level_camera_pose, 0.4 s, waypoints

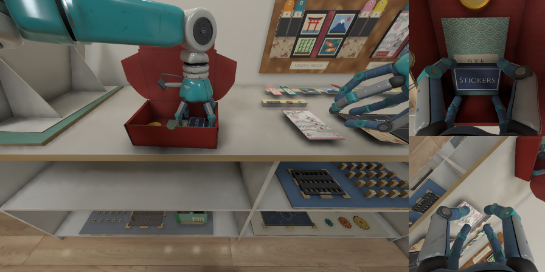R 278 123 239, -24 80 54, -5 -57 82, 38, tips 0 -26 123, 26 0 123, 0 26 123, -26 0 123. L -21 216 346, -1 100 0, -66 -1 75, 93, tips 0 53 123, 54 0 123, 0 -53 123, -53 0 123. Base. Head 0 38. Camera 1057, 0 62 79, 100 0 0
R569531310476580554495443582038t500500500i500500500m500500500r500500500 L495554337499600500434499575093t500500500i500500500m500500500r500500500 B500500500 E500500

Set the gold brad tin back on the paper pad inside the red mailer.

Rm500501500r499500500 L494551337499600500434499575093r499500500
